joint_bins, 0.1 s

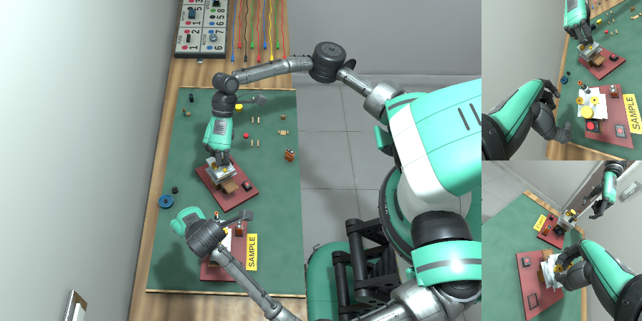R joints 100 52 -81 83 118 -75 -50, 551 -183 144, 0 1 -100, 17 99 1, 9, tips 14 34 123, 24 60 125, 6 57 124, -10 43 56, -22 42 51. L joints 88 29 -54 77 84 -81 -18, 606 75 183, 0 0 -100, -50 87 0, 38, tips 15 -10 114, 15 -83 115, 6 -43 74, -10 -41 66, -22 -39 60. Torso joints 219. Base. Camera 488 522 1157, 2 -57 -82, -100 -2 0

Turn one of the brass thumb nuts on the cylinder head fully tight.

129 128 127 130 125 129 133 0 128 128 128 128 128 128 128 128 128 128 128 128 128 128 128 128 128 128 128 128 128 128 101 128 128 128 128 128 128 128 128 128 128 128 128 128 128 128 128 128 128 128
